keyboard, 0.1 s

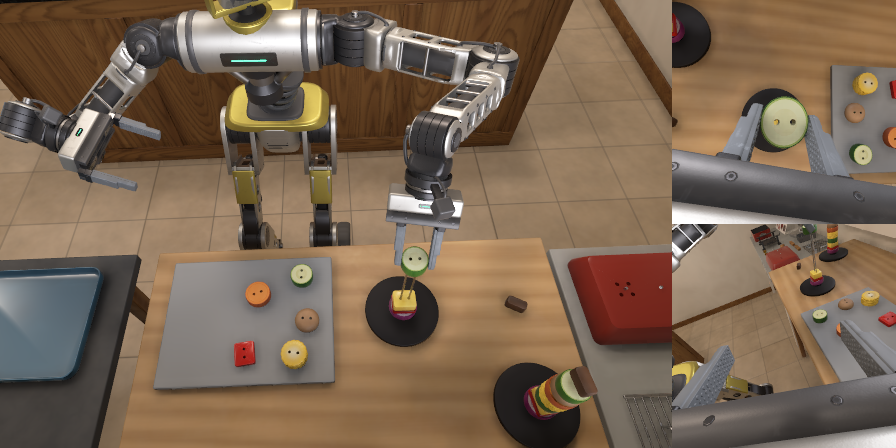R -379 608 531, 93 34 -14, -16 4 -99, 110. L 111 642 332, -8 86 -51, -99 0 16, 44. Camera 1732, -3 85 53, 100 3 0

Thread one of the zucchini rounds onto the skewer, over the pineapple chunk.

L> f5 s1 x5
